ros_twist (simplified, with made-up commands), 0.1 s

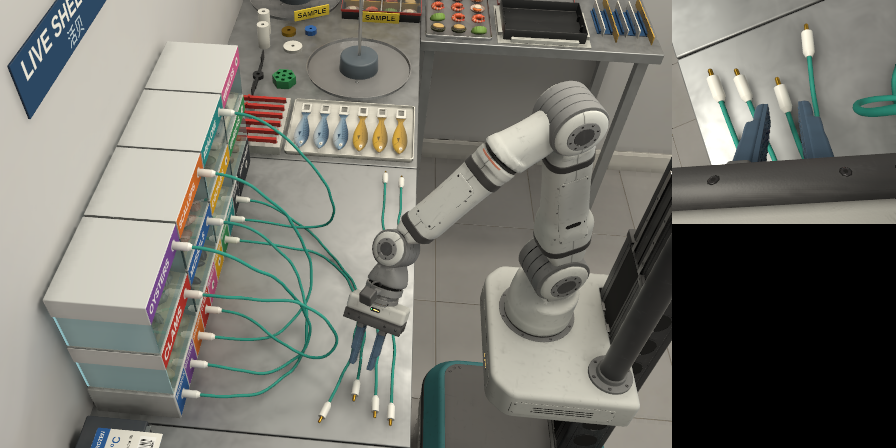R 435 251 61, 20 60 -78, 95 -32 0, 24. Base. Camera 423 950 1181, 6 -68 -73, -99 -10 1

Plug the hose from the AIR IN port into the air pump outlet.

twist: {linear: {x: 0.004, y: 0.022, z: -0.005}, angular: {x: 0.00, y: 0.00, z: 0.00}}
gripper: {position: 0.024}
cmd_vel: {linear: {x: 0.000, y: 0.000}, angular: {z: 0.00}}
